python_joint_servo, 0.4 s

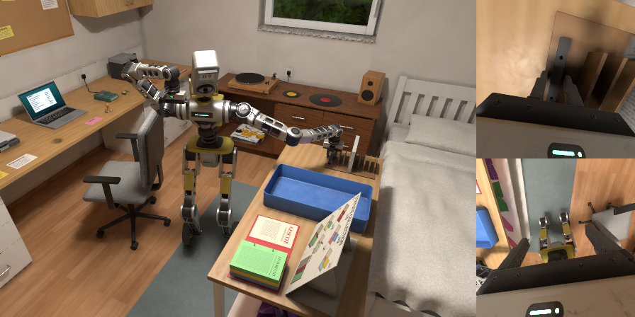R joints 151 22 -109 90 -35 99 -117, 333 -73 430, 0 0 -100, 0 -100 0, 110. L joints 48 64 121 55 -78 -79 40, -57 755 23, -18 5 -98, 28 96 0, 32. Torso joints 399. Base. Camera 1699 393 1138, -82 -10 -56, -13 99 1
right.servo_j([2.633, 0.391, -1.894, 1.570, -0.612, 1.732, -2.048])
right.gripper.move(0.110)
left.servo_j([0.842, 1.122, 2.105, 0.967, -1.366, -1.375, 0.696])
left.gripper.move(0.032)
torso.move(0.399)
base.move(0.000, 0.000, 0.000)

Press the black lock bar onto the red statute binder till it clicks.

left.servo_j([0.842, 1.123, 2.104, 0.965, -1.368, -1.375, 0.707])
left.gripper.move(0.001)
